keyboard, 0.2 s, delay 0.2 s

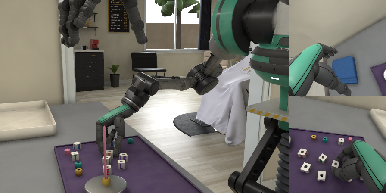R -96 313 759, 2 92 -39, -100 1 -3, 6, tips 15 32 125, 15 62 126, 7 44 74, -10 40 66, -21 39 59. L -55 2 439, 0 100 0, 84 0 53, 96, tips 15 12 123, 21 -106 124, 4 -106 125, -13 -107 122, -28 -104 102. Camera 337, 0 20 98, 100 0 0

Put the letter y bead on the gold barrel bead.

R> d1 r24 s8 q1 x6 thumb 0 3 0 index 1 -2 0 middle 0 0 -1 ring 0 0 -1 little 1 0 -1
